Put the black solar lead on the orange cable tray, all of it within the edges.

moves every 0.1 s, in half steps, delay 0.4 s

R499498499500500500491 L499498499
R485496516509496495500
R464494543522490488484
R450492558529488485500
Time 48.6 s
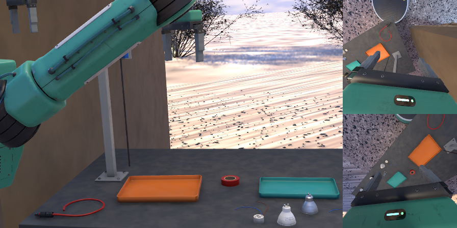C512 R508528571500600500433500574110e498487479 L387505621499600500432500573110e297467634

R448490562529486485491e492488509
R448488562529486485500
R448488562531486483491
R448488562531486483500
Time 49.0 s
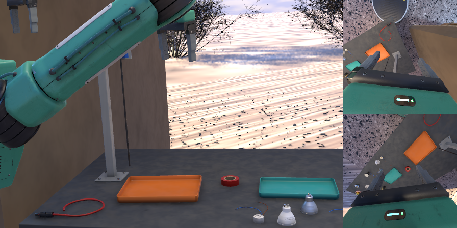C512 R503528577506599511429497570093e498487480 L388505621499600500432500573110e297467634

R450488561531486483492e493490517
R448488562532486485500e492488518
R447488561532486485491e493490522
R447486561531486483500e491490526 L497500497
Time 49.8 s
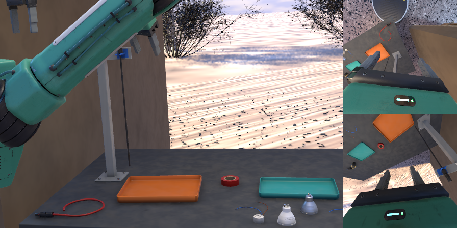C512 R481523606523580555414490550058e495482486 L387505621499600500432500573110e297467634

R447484558531486483500
R447486558531486483500
R444486558531486483500e494508556
R444484558532486485500e495516561
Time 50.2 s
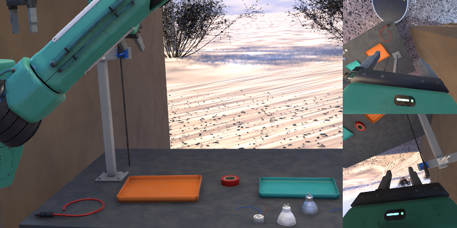C512 R470520621525562575408491538049e492479493 L387505621499600500432500573110e297467634

R445484555532486485500
R460486539523490487500
R484492515
hold
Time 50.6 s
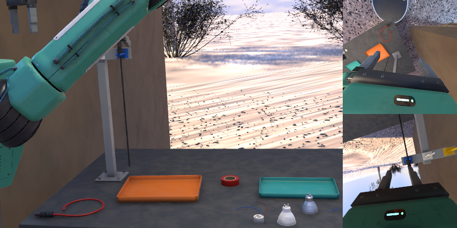C512 R460518633524543587404496528049e491479505 L387505621499600500432500573110e297467634

hold
hold
hold
hold
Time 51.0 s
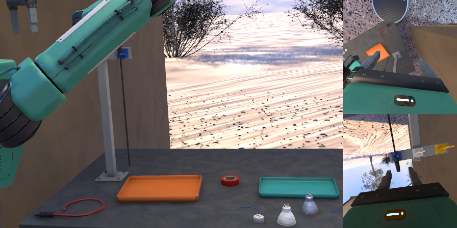C512 R451516642521526594402500521049e490483514 L387505622499600500432500573110e297467634

R500498494
hold
hold
hold
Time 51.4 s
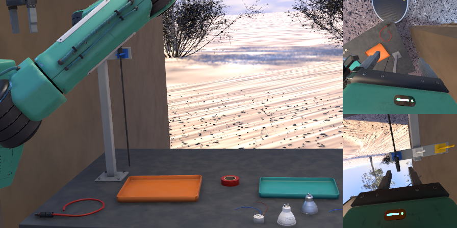C512 R452515642520526594402500521049e491483514 L387505621499600500432500573110e297467634

R501498501
R511504525
R521510551503500500500
R521512556
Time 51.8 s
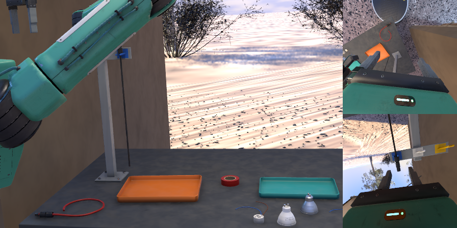C512 R452515642520526594402500521049e491483514 L387505621499600500432500573110e297467634

R514512546
R508506530e493506525
R502502517e493502517
R500498506
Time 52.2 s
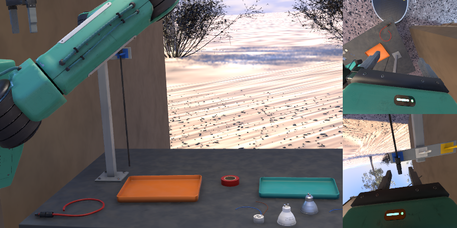C512 R454517648521526594402500521049e491486518 L387505621499600500432500573110e297467634

hold
hold
R502500496500500500460
R499498496500500500460
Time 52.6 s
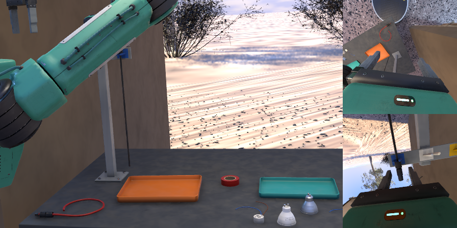C512 R457519656520525595402500521049e490488524 L387505621499600500432500573110e297467634

R499498496500500500460
R499498496500500500472
R500498497
hold
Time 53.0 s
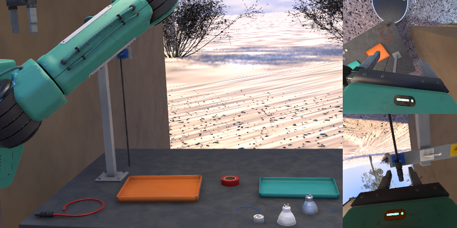C512 R457519657520525595402500521038e490488524 L387505621499600500432500573110e297467634

hold
hold
hold
hold
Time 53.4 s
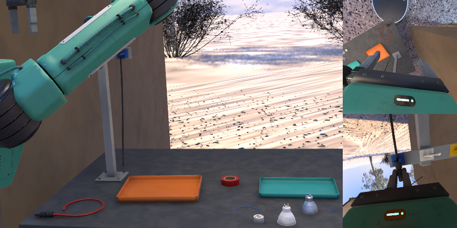C512 R457519657520525595402500521014e490488524 L387505621499600500432500573110e297467634

R499496496
hold
hold
hold
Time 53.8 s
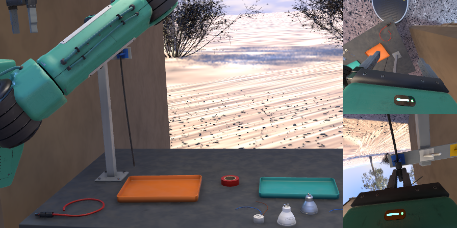C512 R457519657520525595402500521014e490488524 L387505621499600500432500573110e297467634

hold
hold
hold
R499494484500502500500
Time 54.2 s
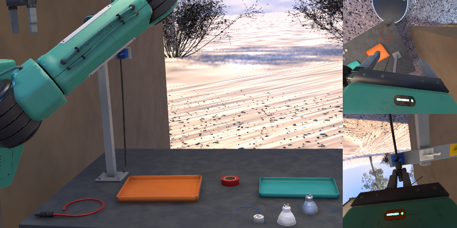C512 R457519657520526594402500521014e489488524 L387505621499600500432500573110e297467634

R499490472500506500500
R495490459500512500500
R496492450500516500500
R514496444500522500500
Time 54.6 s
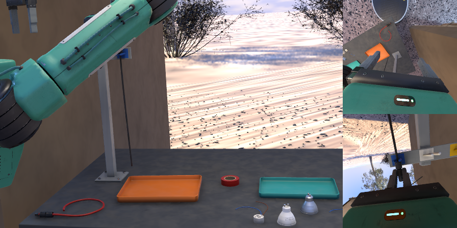C512 R457519657520526595402500521014e489488524 L387505621499600500432500573110e297467634

R539500441500526500500
R561504443500526500500e511492464
R580510445500526500500e515498460
R591510451500526500500
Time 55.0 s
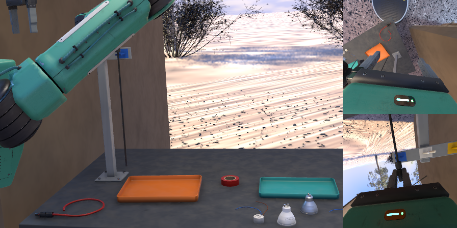C512 R456517647530526592405500531014e489485521 L387505621499600500432500573110e297467634

R592510456500526500500
R591510461500526500500
R593510465500526500500
R584508471500526500500e509506484
